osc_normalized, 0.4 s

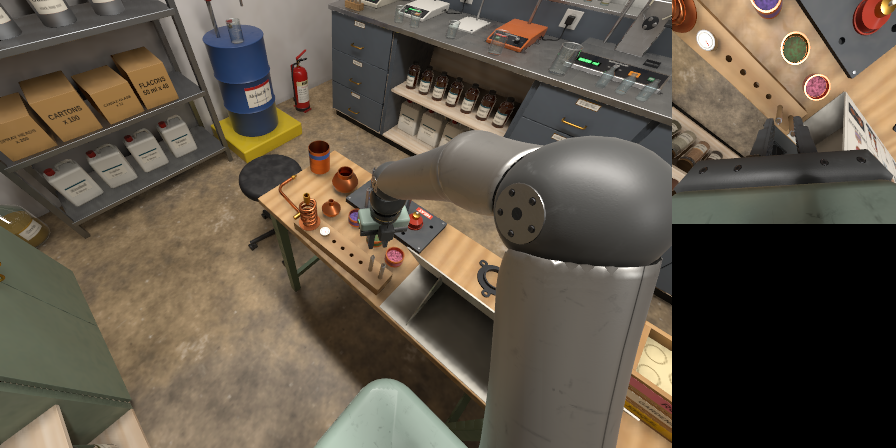R 342 414 155, 0 1 -100, 80 -60 0, 26. Base. Head 46 53. Camera -16 203 765, 42 43 -80, 71 -70 0

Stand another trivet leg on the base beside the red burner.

[-0.097, -0.023, -0.058, -0.009, 0.008, -0.012, 0.52, 0.000, 0.000, 0.000, 0.000, 0.000]
